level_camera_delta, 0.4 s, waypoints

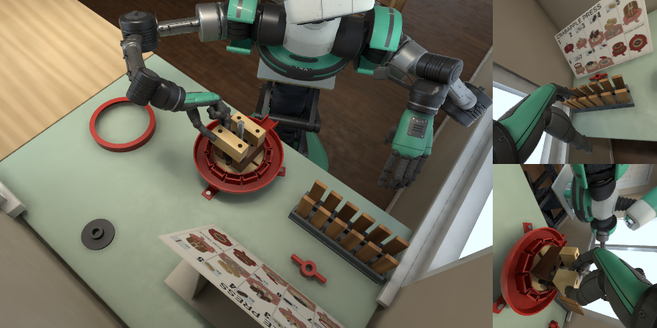R -28 710 501, 51 75 -43, 63 1 78, 27, tips 15 23 124, 24 64 126, 6 65 126, -10 43 55, -22 42 51. L 360 654 391, -1 100 0, 26 1 97, 96, tips 15 12 123, 21 -106 124, 4 -106 125, -13 -107 122, -28 -104 102. Base. Camera 895, 5 87 49, 100 -6 0

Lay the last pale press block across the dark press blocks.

R503504503499501496485t502519496i498490497m500492497r500500500l501500501 L500500500 B500500500
